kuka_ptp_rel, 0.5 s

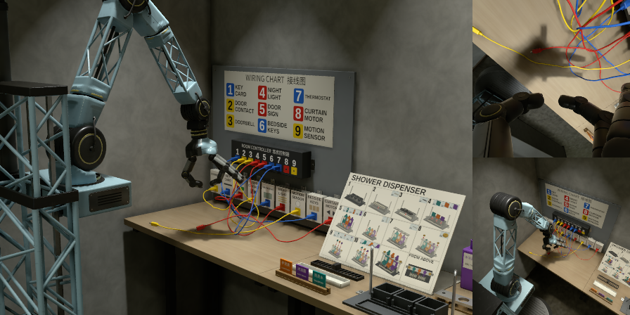R joints -9 21 -9 130 -8 26 55, 559 -29 190, 7 -12 -99, 67 -73 13, 24, tips 0 -25 158, 30 124 157, 0 22 160, -30 125 157. Torso joints 510. Base. Camera -884 -1632 700, 69 70 -18, 71 -70 0

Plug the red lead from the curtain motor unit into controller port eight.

PTP_REL {A1 -8.35, A2 7.52, A3 -5.96, A4 -4.92, A5 6.32, A6 3.55, A7 22.85}
GRIP(23.6)
